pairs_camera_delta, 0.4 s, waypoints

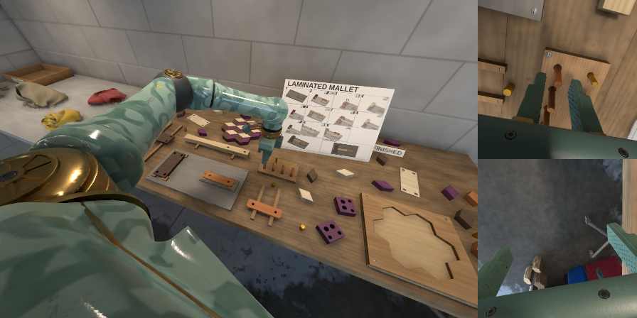R 515 376 207, 0 69 72, 36 -67 65, 110. L 106 -3 668, -1 69 72, 37 -67 65, 27. Base. Camera 555, 0 -69 -72

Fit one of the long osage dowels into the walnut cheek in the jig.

R: position x=+0 y=+0 z=+0 | L: position x=+0 y=+12 z=+13 rotation rx=+0.1 ry=+0.0 rz=+0.0 | base forward=+0 left=+0 turn_left=+0.0
